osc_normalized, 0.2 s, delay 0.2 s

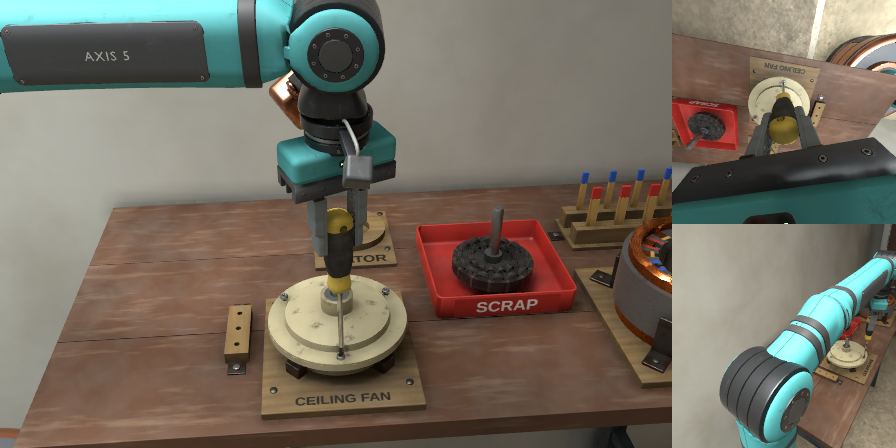R 650 192 231, -4 5 -100, -73 -68 -1, 31. Camera 841 -394 639, -26 80 -53, 95 30 -3

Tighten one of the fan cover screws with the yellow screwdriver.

[-0.001, 0.002, -0.004, 0.006, -0.002, 0.012, 0.61]
